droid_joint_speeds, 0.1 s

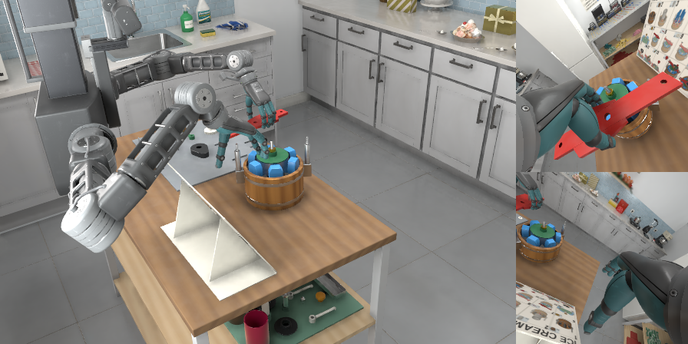R joints 93 96 -57 123 -83 85 -160, 400 -400 394, 0 0 -100, 98 17 0, 96, tips 15 -12 123, 21 106 124, 4 106 125, -13 107 122. L joints 89 39 -80 87 102 -65 -22, 589 88 249, -1 1 -100, -38 93 1, 68, tips 15 -6 124, 21 -86 125, 4 -91 125, -12 -92 121. Torso joints 378. Base. Camera 140 -1526 1035, 23 83 -51, 95 -29 -6

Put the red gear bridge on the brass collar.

[0.00, 0.00, 0.00, 0.00, 0.00, 0.00, 0.00, 0.00, 0.000, 0.000, 0.000, 0.000, 0.000, 0.000, 0.000, 0.000, 0.000, 0.000, 0.000, 0.000, -0.03, -0.52, 0.14, -0.58, 0.25, -0.32, -0.83, 0.45, 0.000, 0.000, 0.000, 0.000, 0.000, 0.000, 0.000, 0.000, 0.000, 0.000, 0.000, 0.000, 0.000, 0.000, 0.000, 0.00]
